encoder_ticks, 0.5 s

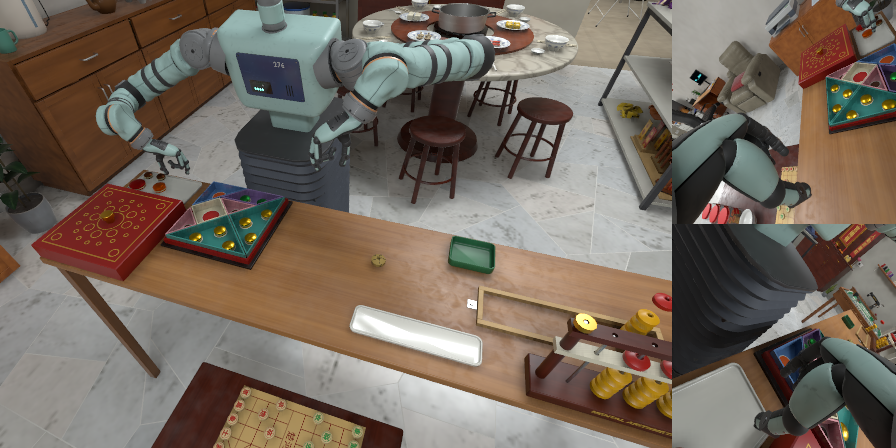R joints 23 62 -14 123 -114 105 84, 341 -234 88, 0 0 -100, -33 94 0, 31, tips 12 9 104, 13 70 106, 5 36 62. L joints 70 100 -43 113 140 -74 1, 457 294 302, 0 0 -100, -61 80 0, 23, tips 13 -14 104, 12 -65 105, 5 -36 62. Torso joints 198. Base. Camera 1030 500 727, -68 -23 -70, -32 95 -1
2307,2751,1890,3447,752,3248,3000,31,12,9,104,13,70,106,5,36,62,2839,3186,1564,3334,3642,1211,2061,23,13,-14,104,12,-65,105,5,-36,62,198,0,0,2048

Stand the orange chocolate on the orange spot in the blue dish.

2186,2822,1983,3337,803,3238,2840,32,12,9,104,13,70,106,5,36,61,2840,3185,1564,3333,3641,1209,2062,23,13,-14,104,12,-65,105,5,-36,62,198,0,0,2048
